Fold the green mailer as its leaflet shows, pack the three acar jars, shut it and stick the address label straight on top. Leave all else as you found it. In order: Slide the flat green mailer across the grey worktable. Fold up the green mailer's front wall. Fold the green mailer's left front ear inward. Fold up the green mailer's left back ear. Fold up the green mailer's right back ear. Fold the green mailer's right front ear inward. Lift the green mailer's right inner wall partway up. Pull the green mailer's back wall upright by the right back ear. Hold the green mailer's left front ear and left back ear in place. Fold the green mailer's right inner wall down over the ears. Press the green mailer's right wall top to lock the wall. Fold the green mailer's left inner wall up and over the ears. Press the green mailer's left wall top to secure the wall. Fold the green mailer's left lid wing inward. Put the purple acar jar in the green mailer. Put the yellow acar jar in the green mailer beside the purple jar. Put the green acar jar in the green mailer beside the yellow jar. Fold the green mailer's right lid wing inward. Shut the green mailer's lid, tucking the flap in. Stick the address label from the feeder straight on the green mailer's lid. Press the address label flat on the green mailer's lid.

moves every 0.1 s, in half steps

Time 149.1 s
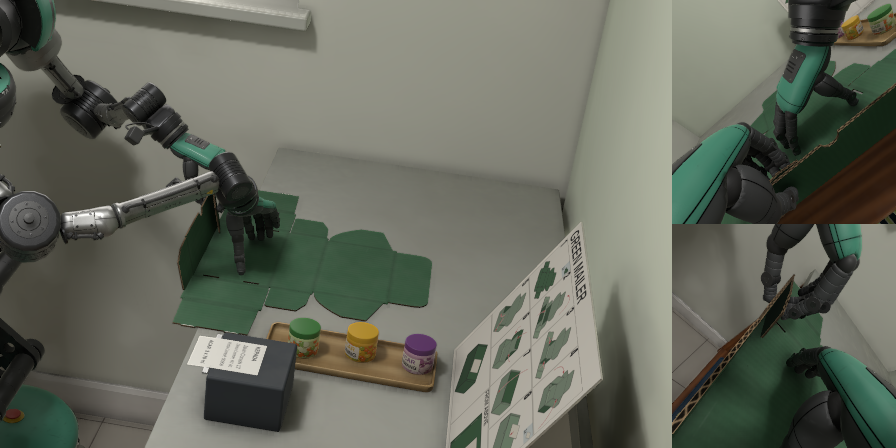C527 R486740691520598499511499599096t515482620i522611621m504612623r487613618l472610598e404706630 L467730713525597493406526524012t514466623i521439625m504439624r488442622l473440609e395722793

Lt502492498i500503499l500501500
Rm501500500 Lt502491498i500504499m500501500
Ri500500499 Lt502490497i500505499m500502500
Lt502490496i500505498m500502499
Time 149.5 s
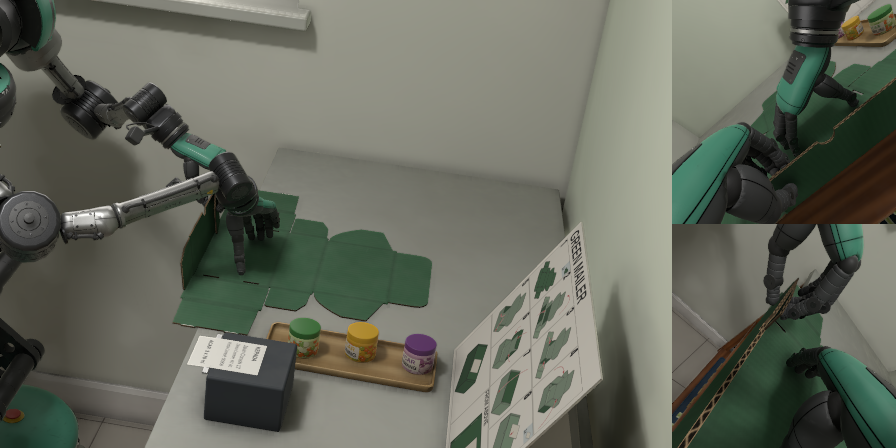C527 R486740691520598499511499599096t515482620i521611621m504612622r487613618l472610598e404706630 L467729713525597493406526524006t515462622i521441625m504441624r488443622l473441609e395722792

Rt502502500 Lt502489496i499507498m500502499
L501500498t502488496
Rm501500500 Lt502487496i500509498m500502500r500502500l500502500
Rt501501500i500503499 L502500501t502487495m500503500
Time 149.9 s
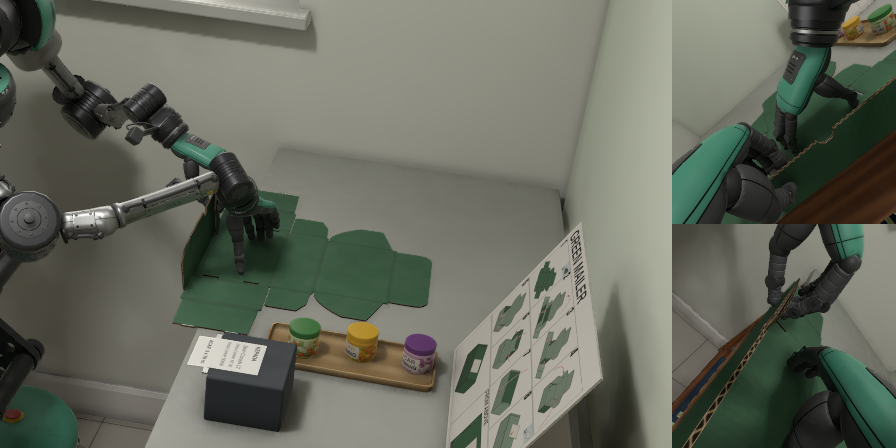C527 R486740690520598499511499599096t515482619i521612620m504613622r487613618l472610598e404706630 L467729713525597493406526524004t515461622i521441625m504443623r488443622l473441609e395722792

Rt500504502i499500500m500498501 L502502504t501490497i500508498m500502500
Rt500509503i499497501m500497501 L503502505t500497499i499503499m500500499r500499500l500499500
R498514499t500514504i500494502m500495501 L504502508t499500500i499501500
Rt501513504 L505502510t499500500i499500500m500498500r500498500l500498500
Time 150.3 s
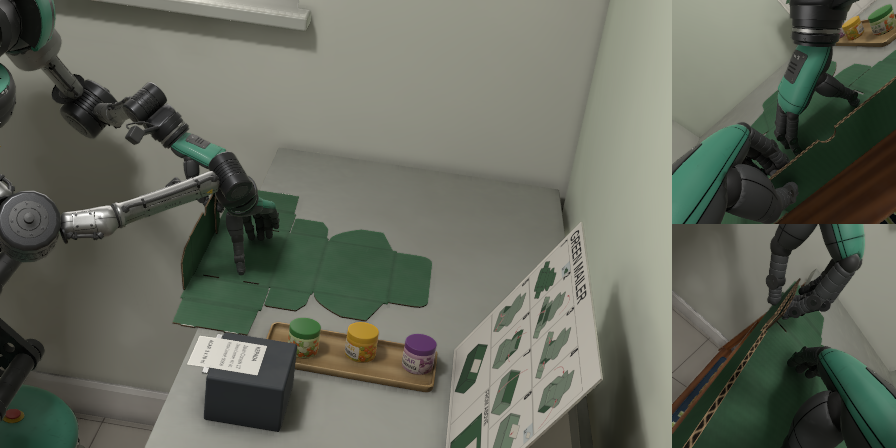C527 R486740690520598498511500599096t514483620i521611620m503613622r487613618l472610598e404706630 L467729714525597493406526524005t517462623i521440626m504443623r488444622l472442609e395722793

Rt501511503i500497501m501496501 L505502510i500501499m500499500r500499500l500499500
L504502508t499499499i500500499m500499500r500499500l500499500
Rt501509503 L504502511t499500499i500498499m500498500r500498500l500498500
L505502512t499508500i500492500m500492501r500492500l500490500
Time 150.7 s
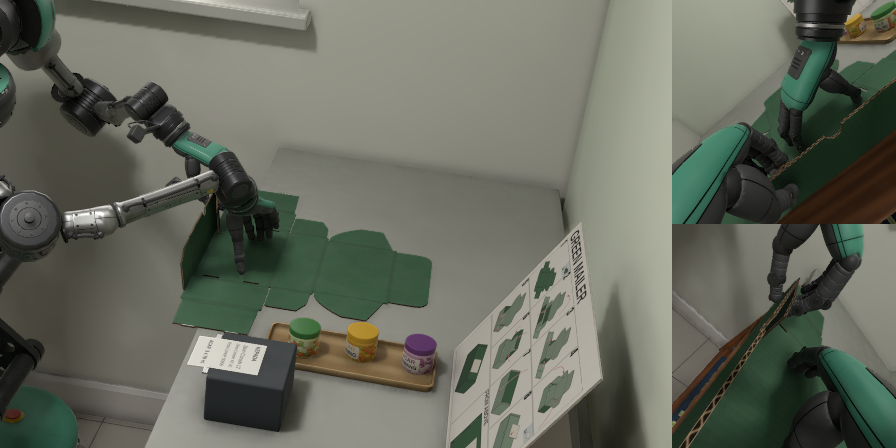C527 R486740690520598498511500599096t514484620i520611620m503612622r487613618l472610598e404706630 L468730716525597493406526524008t516464623i520439625m504442623r488442622l472440609e394721795

Rt501508502i500498501 L506502515t499506500i500495500m500496501l500493500
Rm501498501 L507498516t499511500i500491500m500492501r500491500l501491500
Rt501507502i500499501 L504492519t499508501i500495500m500495501l500496500
Rt501506502 L502478520500500497500t499513501i501492500m500490501r500491500l500492500
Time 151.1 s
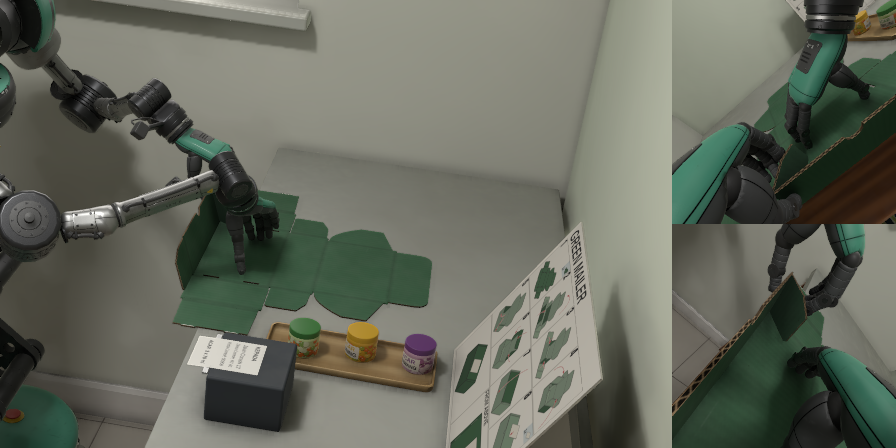C527 R486740690520598498511500599096t514485620i520611620m503612622r487613618l472610598e404706630 L469729719525597493406526524030t515476623i520429625m504433624r488432622l473430610e393720797

Rt501505502m501498501 L498462521i501498501m500495501r500495500l500495500
Rm501499501 L495448522t500508500i500494500m500491500r500492500l500492500e510482519
Rt501503501i501500500 L491446516498500499500t501506500i500492500m500490500r500490500l500490500
Rt501502500m501500500 L495464509
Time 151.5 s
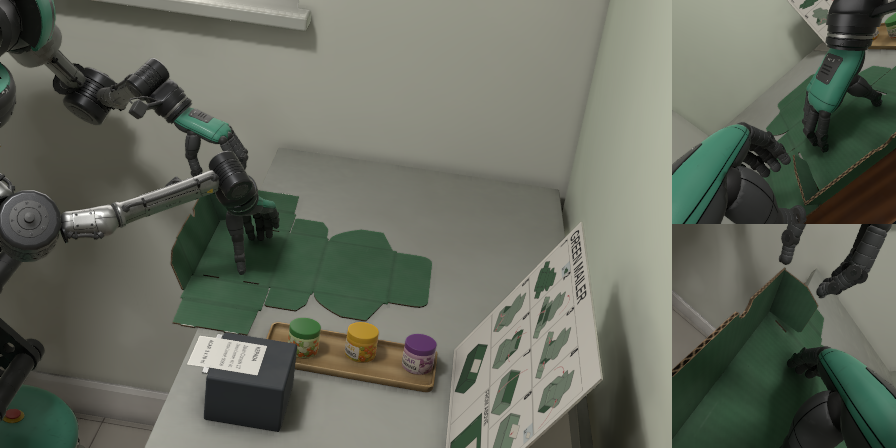C527 R486740691520598498511500599096t514484621i521611621m503611622r487613618l472610598e404706630 L467719723527596493407528524050t515487624i521421625m504422625r488422622l472419610e394717801

Rt501501500i500501499
Rt501500500
Rt501502501
Rt501505502i500499501m501499501
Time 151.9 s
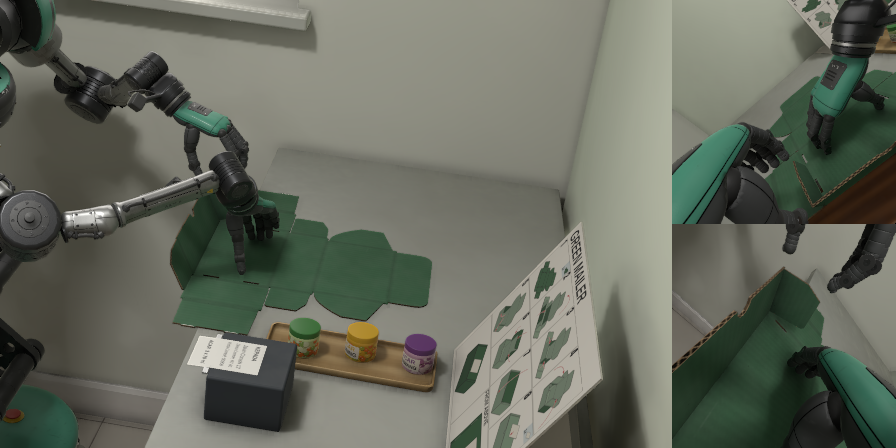C527 R486740691520598498511500599096t514484620i521612620m503611622r487613618l472610598e404706630 L467718724527596492407528524056t515489624i521418625m504418625r488417622l472415610e395717801

Rt501507502i500498501
L506502502498504499500t500499500i500501500m500501500r500501500l500501500
Rt501506502 L528506508495514493500
Rt501505502 L548512514490524487500t500498500m500500501r500502500l500501500
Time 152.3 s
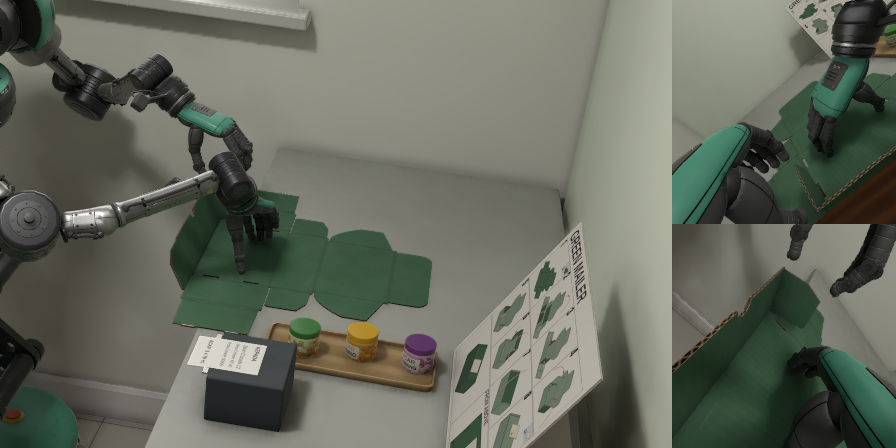C527 R486740691520598498511500599096t514484620i520611621m503611622r487613618l472610598e404706630 L470718724529595489410531529054t515488624i521418625m504419625r488418622l472416610e394716803

L560516519487530484500t500494500i500502500m500501500
Rt501504501i501500500 L560516519486532483500t500498500m500502500r500502500l500501500
Rt501503501 L561514518484532484500t500495500i500503500l500502500
L561514518484532484500t499500500m500503500r500502500l500501500
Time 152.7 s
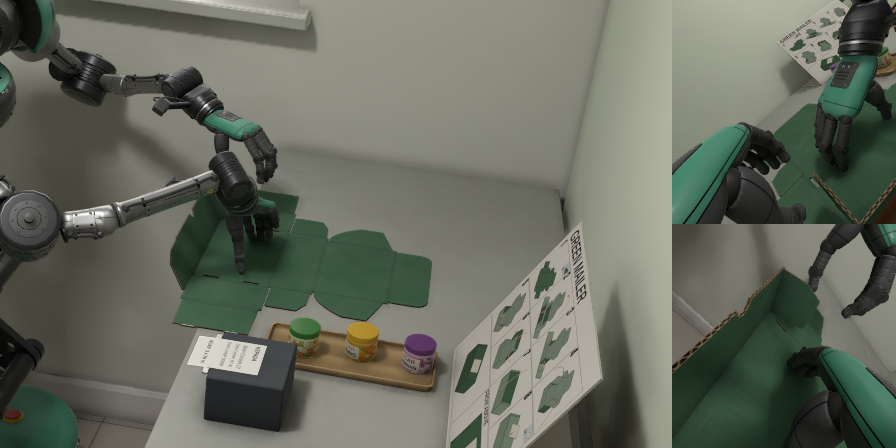C527 R486740691520598498511500599096t514484620i521611620m503611622r487613618l472610598e404706630 L483721727535590473422544545048t515483624i521421625m504420625r488420622l473418610e390712810

Rm501500500 L563514519486530483500t500497500i500502500m500501500l500501500
Rt501503501 L561516518486530483500t500493499i500504499m500502499r500502500l500502500
L560514519486528483500t500498500i500501500m500501500
L558512521486526486500t500502500l500499500e526488494
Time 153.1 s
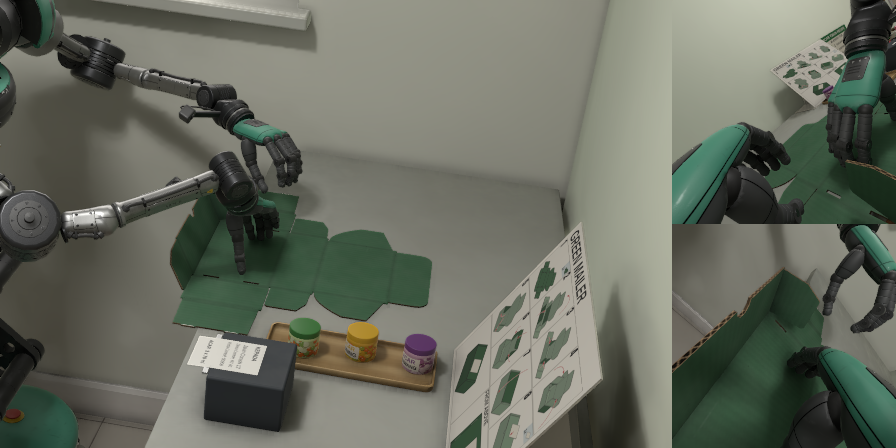C527 R486740691520598498511500599096t514484620i521611620m504611622r487613618l472610598e404706630 L495724730537582457439556555042t515480624i521423625m504422625r488422622l472420610e394704815

Rt501504501 L560514522488526487500i500500501m500502501r500501500l500501500e523532457
L561514518487528484500t500501500i500501500m500501500r500502500l500499499e526556425
L560516516486530483500t500498500l500503499
Rt501505502i500498501m500499501 L560516516484530481500t500500501i500501500m500501500l500499500
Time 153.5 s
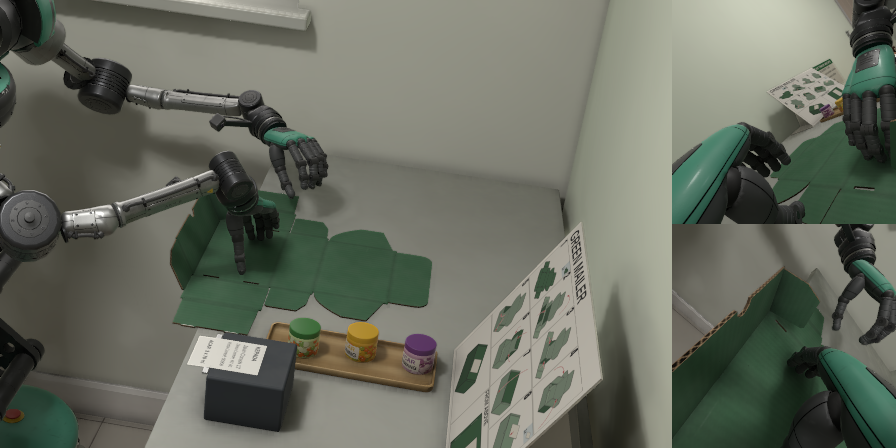C527 R486740690520598498511500599096t514484620i521612620m504612621r487613618l472610598e404705630 L507726734535574442457567560042t515481624i521424625m504423625r488424622l472421609e400712802

L554520514487526484500t500498500i500502500m500501500r500501500l500503500
L545522509490520487500t500493499i500505500m500503500l500502500
L530528502495514490500t500499500i500501500m500501500
Rt501504501i501500500 L515536494498508496500t500502500
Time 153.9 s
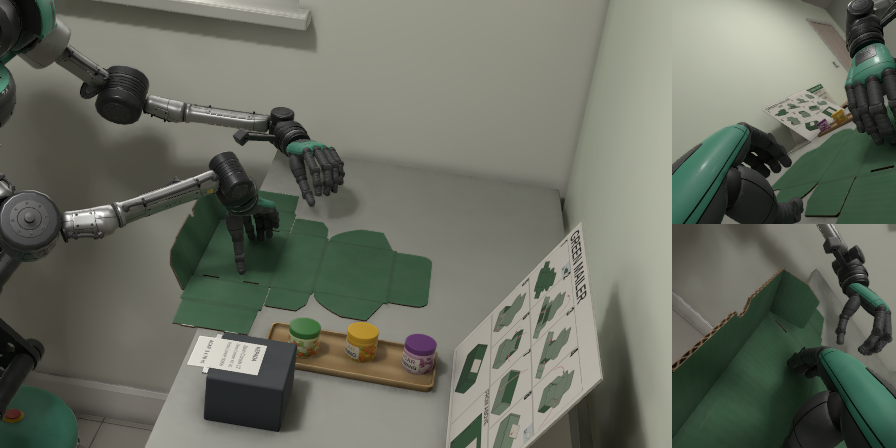C527 R486740691520598498511500599096t514484621i521611621m503611622r487613618l472610598e404706630 L514731734532567432471575560037t515478624i521427625m504426625r488424622l472423609e412710788

Rt501503501 L505536491
Rt501502501 L502528491
L502518488
Ri500501500m501500500 L502508486
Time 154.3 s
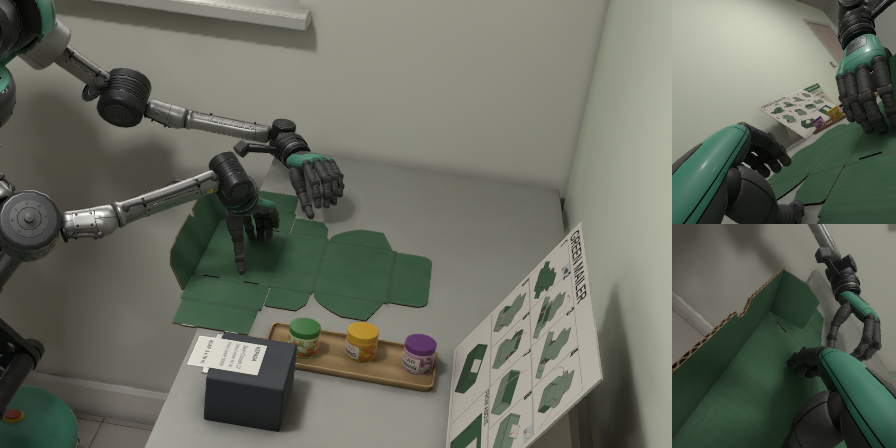C527 R486740691520598498511500599096t514484621i521611621m503611622r487613618l472610598e404706630 L514735732532567433472574560040t515480624i521426625m504425625r488424622l472423609e414710785

Rt501501500 L500504484
L500504484
Rt501500500m501501501 L500502487
Lt501500501
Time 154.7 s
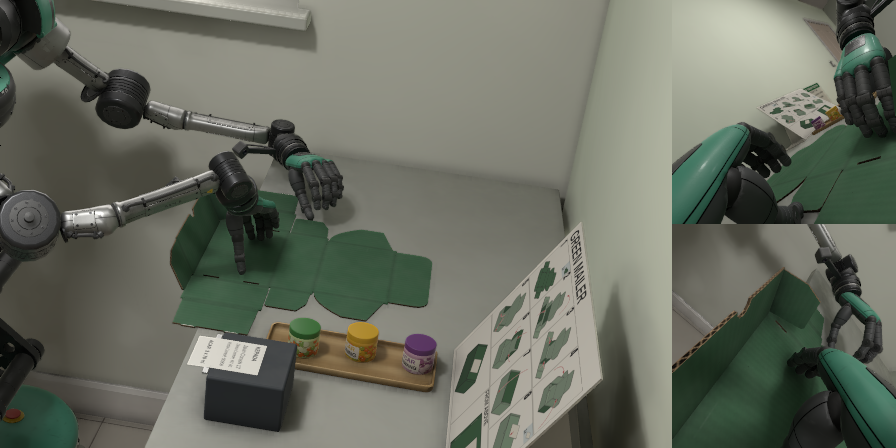C527 R486740691520598498511499599096t514483620i521612621m503611622r487613618l472610598e404706630 L514735730532567433471574561041t513482624i521426625m504425625r488424622l472423609e413710784

L502502494
L501498496
Ri500501499 L502492494
L501488496t503497500
